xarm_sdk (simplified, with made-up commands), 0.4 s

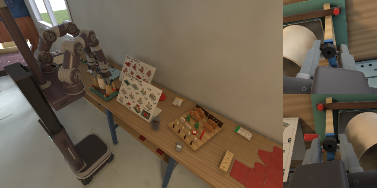R 408 -37 180, 0 0 -100, -15 99 0, 33. L 410 155 179, 0 -1 -100, 35 94 -1, 33. Base. Camera -217 -1008 993, 57 49 -65, 65 -76 0
right.set_servo_cartesian([408.3, -36.9, 180.2, -179.8, -0.3, -171.4])
right.set_gripper_position(302)
left.set_servo_cartesian([409.7, 154.7, 178.5, -179.5, 0.1, 159.6])
left.set_gripper_position(302)
base.move(0.0, 0.0, 0.0)

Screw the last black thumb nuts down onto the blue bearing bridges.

right.set_servo_cartesian([408.4, -36.9, 179.1, -179.8, -0.3, -208.8])
right.set_gripper_position(148)
left.set_servo_cartesian([409.5, 153.6, 177.8, -179.5, 0.0, 122.2])
left.set_gripper_position(148)
base.move(-0.1, 0.0, 0.0)
